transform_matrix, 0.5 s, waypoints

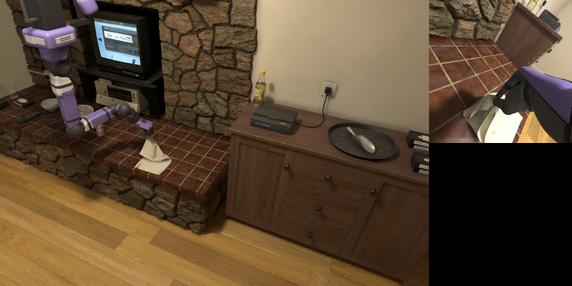R 333 -246 169, 11 1 -99, 44 -90 4, 0, tips 16 41 123, 17 54 120, 6 34 73, -8 29 64, -17 31 56. Base. Camera -970 -1345 1241, 75 35 -56, 45 -89 3
matrix: 0.892 0.439 0.107 0.333 0.441 -0.898 0.005 -0.246 0.099 0.043 -0.994 0.169; gripper: 0.000; thumb: 0.016 0.041 0.123; index: 0.017 0.054 0.120; middle: 0.006 0.034 0.073; ring: -0.008 0.029 0.064; little: -0.017 0.031 0.056
base: 0.000 0.000 0.000

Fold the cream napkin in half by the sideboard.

matrix: 0.690 0.698 0.194 0.435 0.708 -0.706 0.020 -0.243 0.151 0.123 -0.981 0.145; thumb: 0.023 0.084 0.091; index: 0.027 0.014 0.093; middle: 0.007 0.033 0.070; ring: -0.008 0.029 0.063; little: -0.017 0.031 0.057
